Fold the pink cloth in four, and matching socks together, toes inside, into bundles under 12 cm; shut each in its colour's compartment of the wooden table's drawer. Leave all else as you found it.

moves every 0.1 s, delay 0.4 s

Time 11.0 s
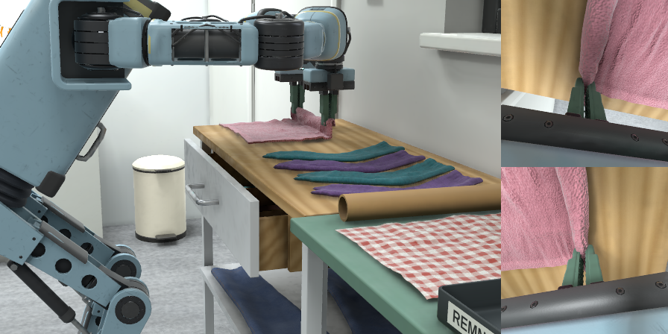C513 R547574654501600500595499532006e515523584 L531573706501600500405501469004e468526751

R458504487504500488500 L458504488505500488500
R461508487504500488500 L461509489504500489500
R466512489504500489500 L466512490504500489500
R471515491503500491500 L470515491504500490500
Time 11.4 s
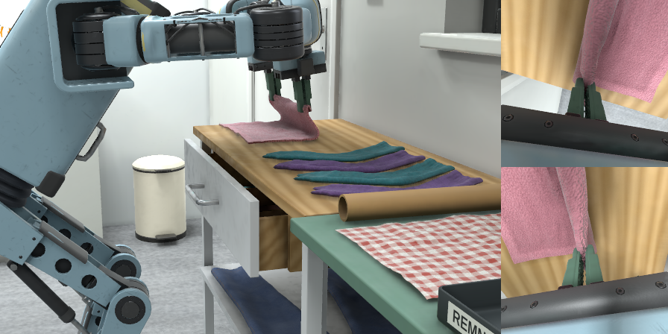C513 R531565650515599505593484532006e514517571 L515565701515599505407516468004e462522759

R476518492503500492500 L475517493503500491500
R479519493503500492500 L479518494503500492500e504509495
R482518494502500493500 L482518495502500493500e504510494
R486515495501500494527 L485515496502500494529e504510495
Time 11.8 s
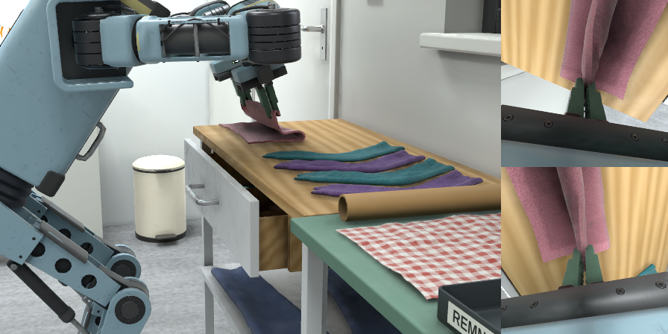C513 R514568645533594511589465530006e513519564 L498568696533594511411535470004e459524763

R492509498501500496500 L492509498
hold
L500501500
hold
